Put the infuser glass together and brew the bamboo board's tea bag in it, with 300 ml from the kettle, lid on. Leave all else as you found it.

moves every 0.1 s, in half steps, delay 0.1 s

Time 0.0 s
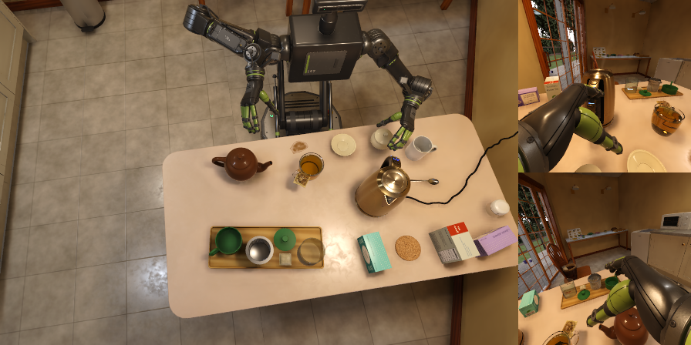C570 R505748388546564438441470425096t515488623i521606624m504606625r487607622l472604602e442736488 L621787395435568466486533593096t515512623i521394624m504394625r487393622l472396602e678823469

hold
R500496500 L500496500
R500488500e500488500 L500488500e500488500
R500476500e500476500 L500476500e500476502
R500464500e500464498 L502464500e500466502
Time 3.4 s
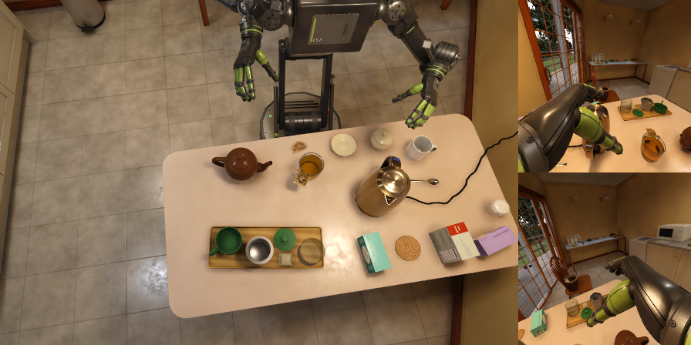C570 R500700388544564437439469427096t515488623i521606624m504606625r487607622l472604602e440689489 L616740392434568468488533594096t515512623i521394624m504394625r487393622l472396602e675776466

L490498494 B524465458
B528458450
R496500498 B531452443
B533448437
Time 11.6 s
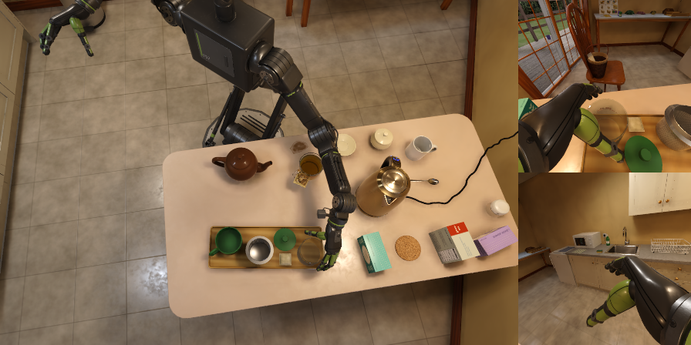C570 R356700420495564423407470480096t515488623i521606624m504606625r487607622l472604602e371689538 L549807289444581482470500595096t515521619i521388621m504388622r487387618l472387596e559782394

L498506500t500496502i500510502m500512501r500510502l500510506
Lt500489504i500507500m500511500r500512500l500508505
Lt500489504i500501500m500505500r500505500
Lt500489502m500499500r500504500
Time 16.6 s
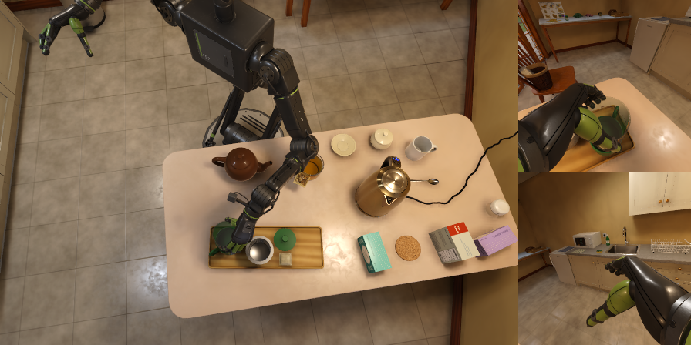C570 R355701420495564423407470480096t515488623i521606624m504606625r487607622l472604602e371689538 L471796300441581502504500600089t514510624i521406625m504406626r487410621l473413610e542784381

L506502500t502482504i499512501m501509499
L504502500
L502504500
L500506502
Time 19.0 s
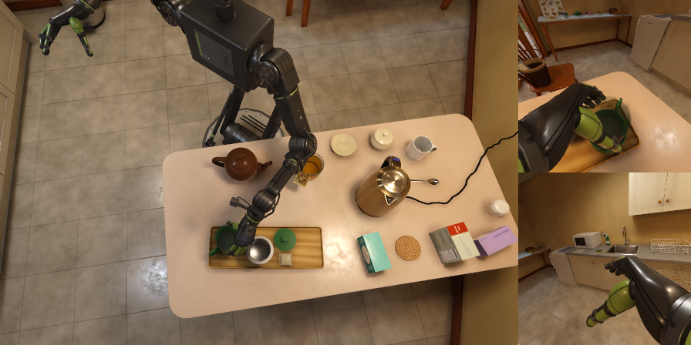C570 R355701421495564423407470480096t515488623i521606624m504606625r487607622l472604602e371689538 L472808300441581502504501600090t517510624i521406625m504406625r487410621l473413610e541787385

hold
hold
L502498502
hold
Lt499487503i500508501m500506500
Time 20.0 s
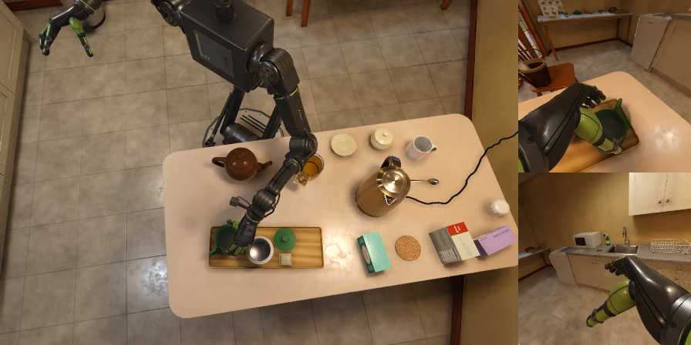C570 R355701420495564423407470480096t515488623i521606624m504606625r487607622l472604602e371689538 L472807300441581502504500600093t515513623i521404625m504404625r487409621l473412609e542787385

L528446498500498498500t502517490i500476489m500481493r500474492l499472483
L538456494498496498500t500510493i500483491m500484493
L550470488498494496500i500494496m500492495r500490494
L568482482498490494500
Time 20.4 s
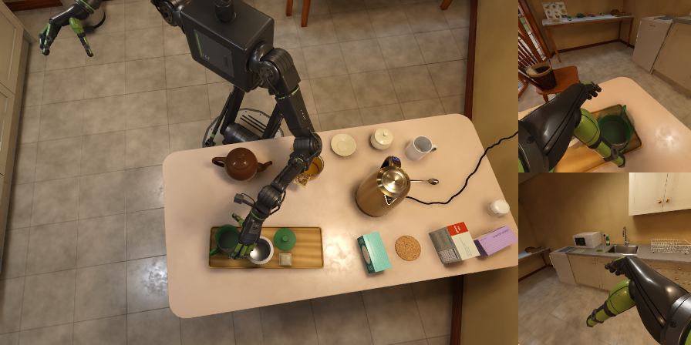C570 R355701420495564423407470480096t515488623i521606624m504606625r487607622l472604602e371689538 L478796299442582501503501600096t516529614i521380615m504383619r487383615l472384593e546783383

L582490480496486494500
L588494480496486494500
L584496480496488494500
L570498482498490494500
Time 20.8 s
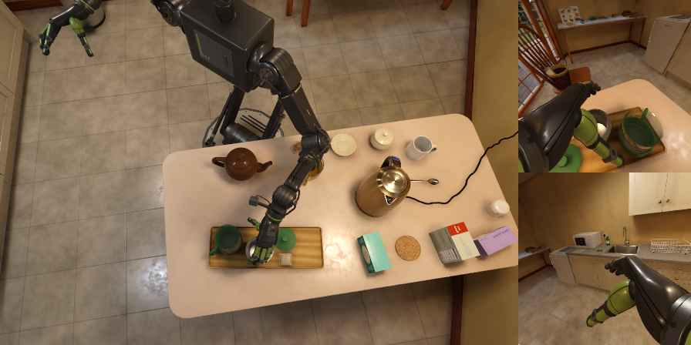C570 R355701420495564423407470480096t515488623i521606624m504606625r487607622l472604602e371689538 L494794294446584494494503600096t515527614i521379615m504379616r487378612l472382592e553780385

L552502486498492496500
L526510490498494498500
L502520496
L488528498
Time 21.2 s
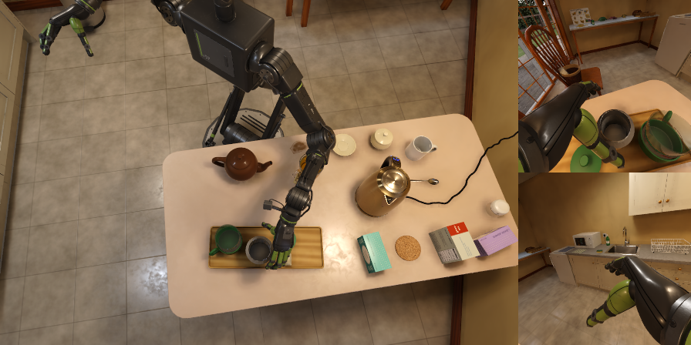C570 R356701420495564423407470480096t515488623i521606624m504606625r487607622l472604602e371689538 L506795291449585489488505599096t515527614i521379615m504379616r487378612l472382592e557778386

L486526500500500498500
L490514500
hold
hold
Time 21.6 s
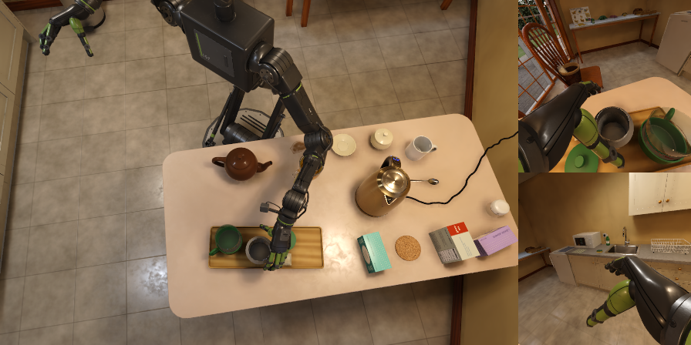C570 R355701420495564423407470480096t515488623i521606624m504606625r487607622l472604602e371689538 L504800290450586489488506599096t515527614i521379615m504379616r487378612l472382592e555780387

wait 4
L498498500
hold
hold
L498502502t500499501i500501501m500501501l500501501
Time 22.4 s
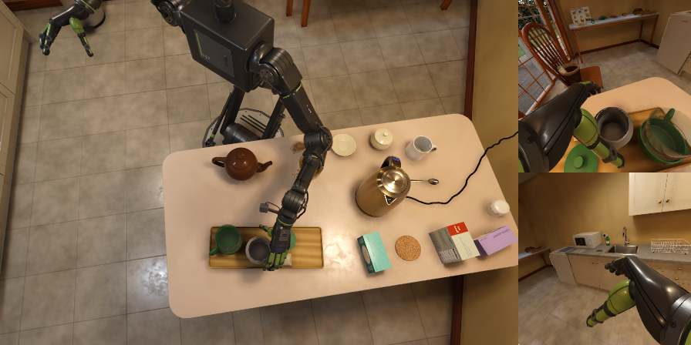C570 R355701420495564423407470480096t515488623i521606624m504606625r487607622l472604602e371689538 L504800290450586489488506599096t515527614i521379615m504379616r487378612l472382592e555780387

L492512500t500491506i500512508m500512508r500511508l500511509
L486524498t500488507
L486530498500498500500t500489506i500514508m500512507r500511507l500511508
L488530500i500514505m500513503r500512504l501510506
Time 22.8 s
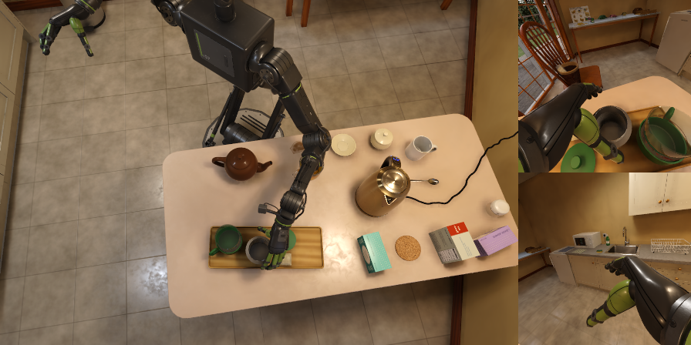C570 R355701420495564423407470480096t515488623i521606624m504606625r487607622l472604602e371689538 L502803290450586489488505599096t515521619i521387621m504388622r487386618l472390599e553781387

L492524500t500497502i500513503m500512501r500512502l501509505
L498514500t500494502i500509501m500513500r500510501
L500506500t500489503i500511500m500512500r500513500l500504502
L500502502t500489502i500510500m500511500r500513500
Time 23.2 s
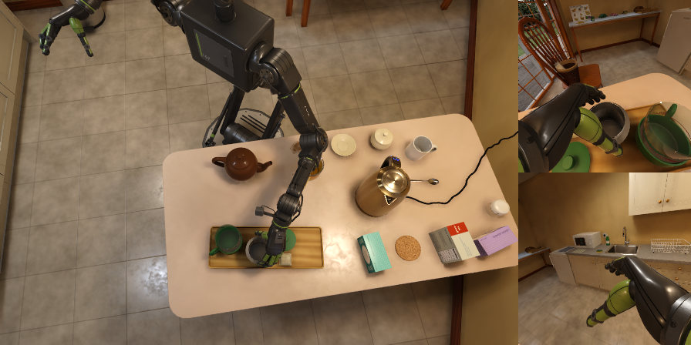C570 R355701420495564423407470480096t515488623i521606624m504606625r487607622l472604602e371689538 L500808290450586489487505599095t515513623i521403626m504403625r487400621l473401605e551784388

Lt500491501i500504500m500505500r500505500
Lm501500500l500495498
Lt500494501i500501500m500501500r500501500l500509503
Lt500490502i500505500m500504500r500503500l500497499
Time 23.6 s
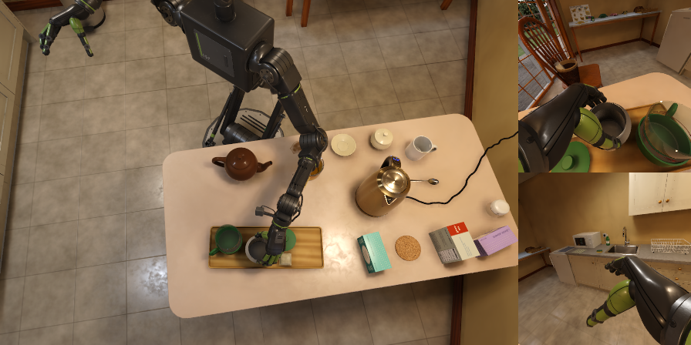C570 R355701420495564423407470480096t515488623i521606624m504606625r487607622l472604602e371689538 L500809290450586489487506599078t515504624i521411626m504410625r487408621l472402606e551784388

Lt500486502i500507500m500506500l500493496
Lr501504501l500506502
L500500500t499486501i500506500m500507499l500501501
Lr500504500l500502501
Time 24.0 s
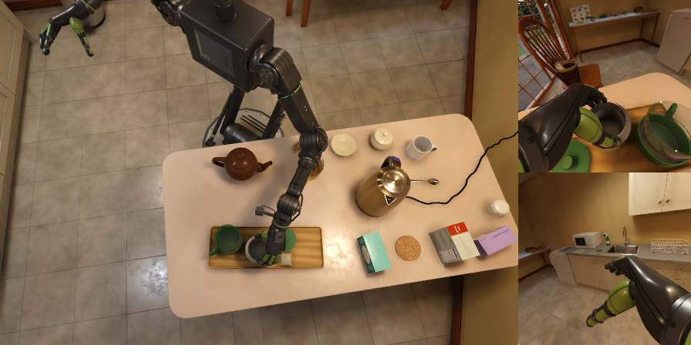C570 R355701420495564423407470480096t515488623i521606624m504606625r487607622l472604602e371689538 L500809290450586489487506599075t516502625i521414626m504410625r487409621l473402606e551784388

L500498500m501509499r500502500l500501501
L500480500i499502500r500503500l500501501
L498458502
L494430504500498500500l500503501
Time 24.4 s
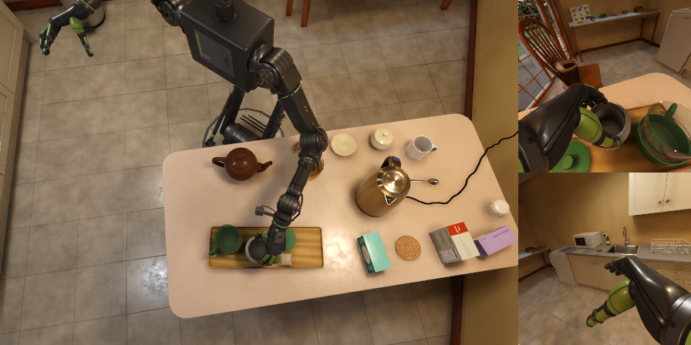C570 R355701420495564423407470480096t515488623i521606624m504606625r487607622l472604602e371689538 L500808290450586489487505599073t516501625i521417625m504410625r488410622l473408608e551783387

L488412506
L484400508500496500500
L480398510
L474398512500496500500
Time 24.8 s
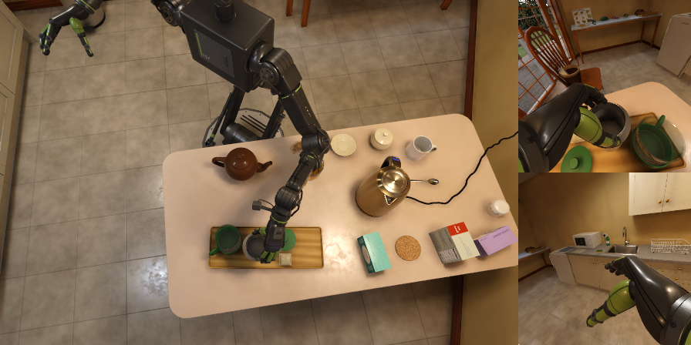C570 R355701420495564423407470480096t515488623i521606624m504606625r487607622l472604602e371689538 L498790290450586488485505599073t516501625i521416625m504410625r488410622l473413610e552779383

L466404514500494500500
L458422516500492500500
L450444518500492502500
L438472522500490502500
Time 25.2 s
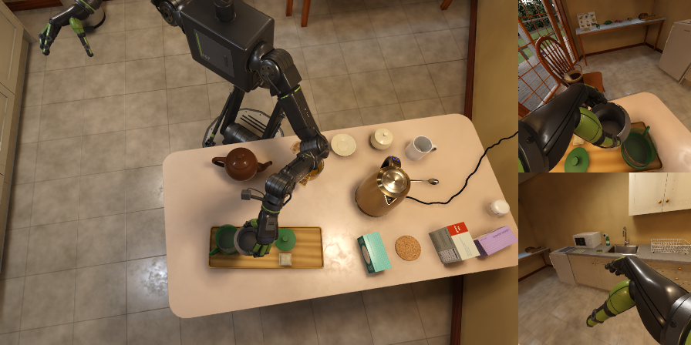C570 R355701420495564423407470480096t515488623i521606624m504606625r487607622l472604602e371689538 L491771293451586486481505598073t516501625i521416625m504410625r488410622l473413610e549773374

L430494526500490500500t498487501l500497499
L428516528500490500500
L436528524500490500500
L458534516500494500500e478518506
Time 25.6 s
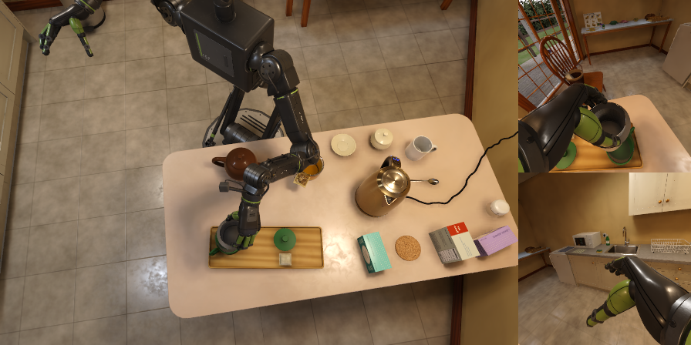C570 R355701420495564423407470480096t515488623i521606624m504606625r487607622l472604602e371689538 L476769298452586482473505596073t515501625i521417625m504410625r488410622l473411609e540774371

L480532508
L496520504
L502506502500500502500
hold
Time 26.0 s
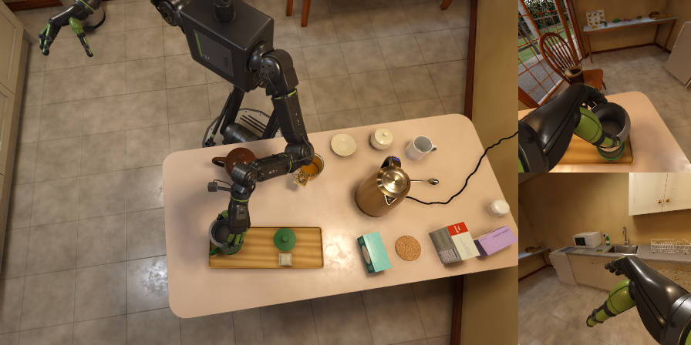C570 R355701420495564423407470480096t515488623i521606624m504606625r487607622l472604602e371689538 L470776300453586481471505595073t515501625i521417625m504410626r488410622l473411609e537778372

hold
hold
L500500500498500500500
L502504500496500500500
L502508500494500500500
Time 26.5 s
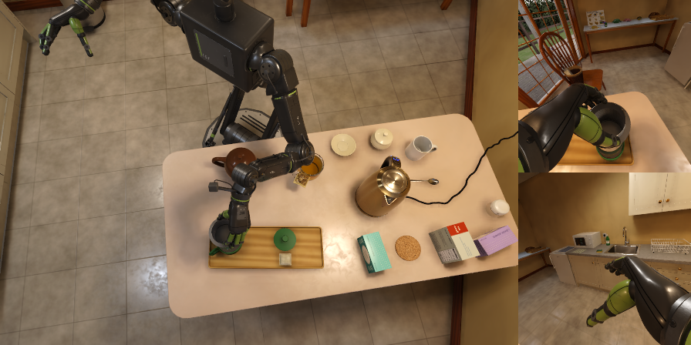C570 R355701420495564423407470480096t515488623i521606624m504606625r487607622l472604602e371689538 L470776300452585480470505595073t515501625i521417625m504410626r488410622l473411609e537778373

L502508500
L502508500
L502508500
L500508502
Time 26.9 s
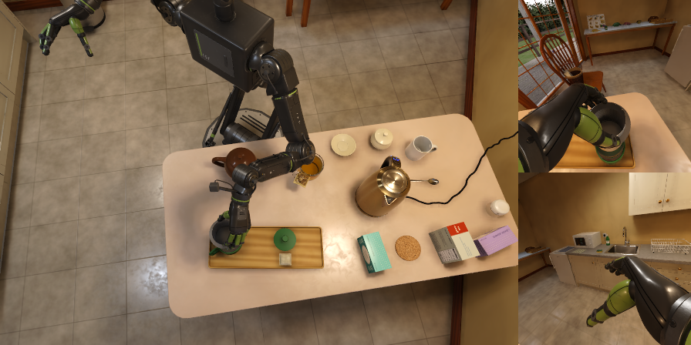C570 R355701420495564423407470480096t515488623i521606624m504606625r487607622l472604602e371689538 L471779299452585478470508595073t515501625i521417625m504410626r488410622l473411609e538779374

L500508502
L500508502
L502508502
L502510500
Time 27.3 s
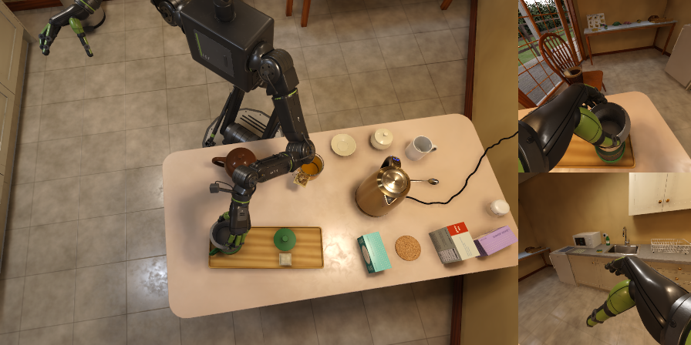C570 R355701420495564423407470480096t515488623i521606624m504606625r487607622l472604602e371689538 L470781299452585478470508595073t515501625i521417625m504410626r488410622l473411609e538780375

L502510500
L502510502
L500508502
L500508500
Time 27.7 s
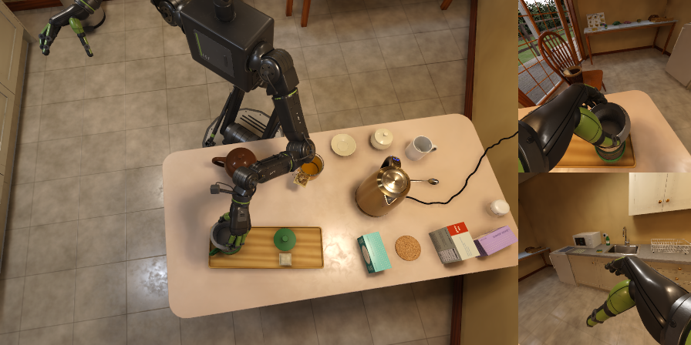C570 R355701420495564423407470480096t515488623i521606624m504606625r487607622l472604602e371689538 L471784299452585478470508595073t515501625i521417625m504410626r488410622l473411609e538781376

L500508500
L502508502
L502510502
L502510502
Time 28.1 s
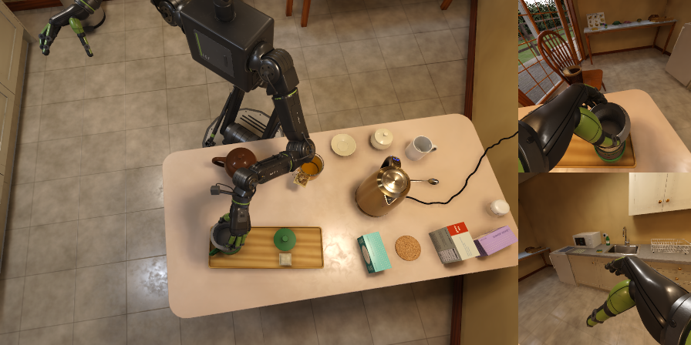C570 R355701420495564423407470480096t515488623i521606624m504606625r487607622l472604602e371689538 L471786299452585478470508595073t515501625i521417625m504410626r488410622l473411609e538782377

L500508502
L500508500
L500508500
L502508502
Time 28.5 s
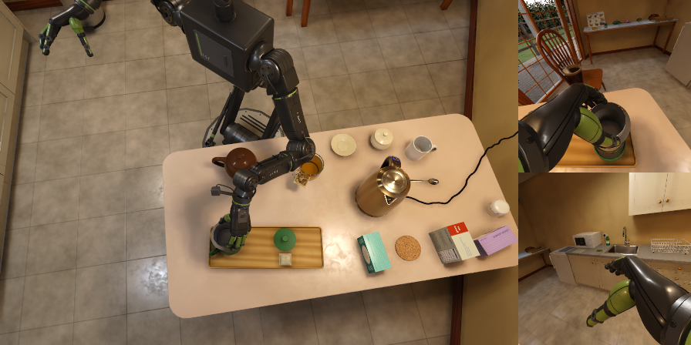C570 R355701420495564423407470480096t515488623i521606624m504606625r487607622l472604602e371689538 L471788299452585478470508595073t515501625i521417625m504410626r488410622l473411609e539783378

L502508502
L500510502
L500510502
L500508502
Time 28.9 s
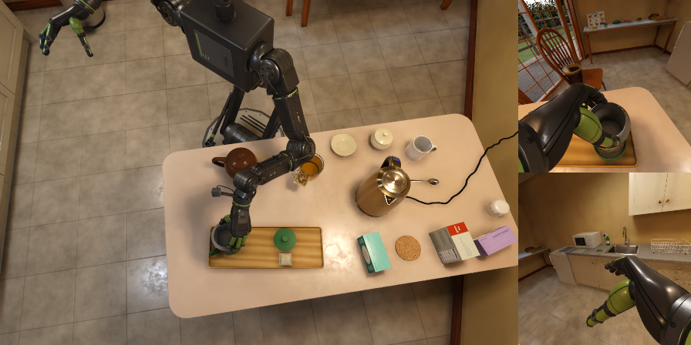C570 R355701420495564423407470480096t515488623i521606624m504606625r487607622l472604602e371689538 L471791299452585478470508595073t515501625i521417625m504410626r488410622l473411609e539784379

L502508500
L502508500
L502508502
L500508502
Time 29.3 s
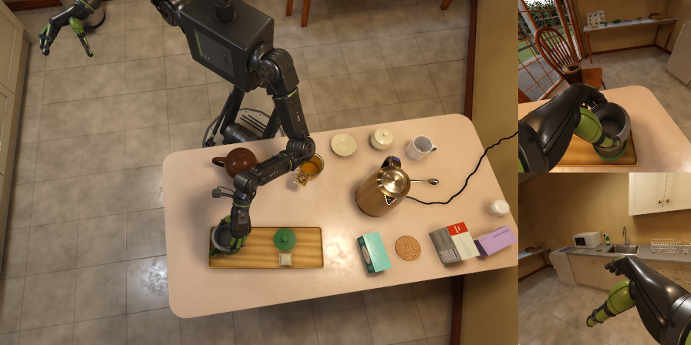C570 R355701420495564423407470480096t515488623i521606624m504606625r487607622l472604602e371689538 L471793299452585478470508595073t515501625i521417625m504410626r488410622l473411609e539785380

L500510502t498488501i501500500r499503500l499499500
L502510502
L502508500
L500508500
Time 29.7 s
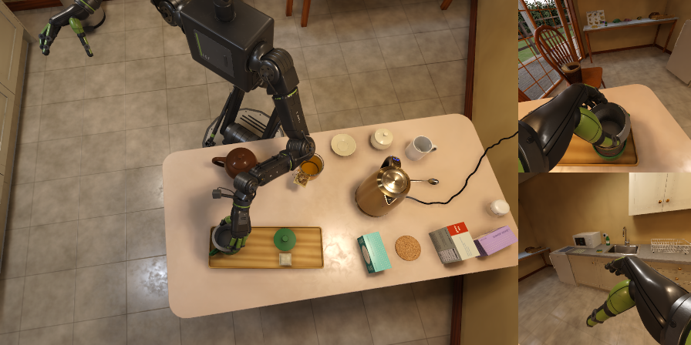C570 R355701420495564423407470480096t515488623i521606624m504606625r487607622l472604602e371689538 L471796299452585478470508595073t515501625i522417625m504410626r487410622l473411609e539785381

L500508502e504500500
L500510502e504500500
L502510500
L502508500
